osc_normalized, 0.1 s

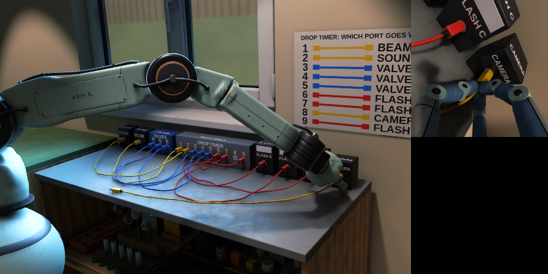R 657 -454 46, 83 1 -56, 28 -87 41, 3, tips 0 -11 144, 6 3 143, -9 5 144. Base. Camera -403 -844 484, 76 60 -27, 61 -79 -6

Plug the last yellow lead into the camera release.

[0.013, 0.001, 0.000, 0.000, 0.000, 0.000, 1.00, 0.000, 0.000, 0.000, -0.002, -0.009, -0.002, 0.006, -0.005, -0.001, 0.000, 0.000, 0.000]
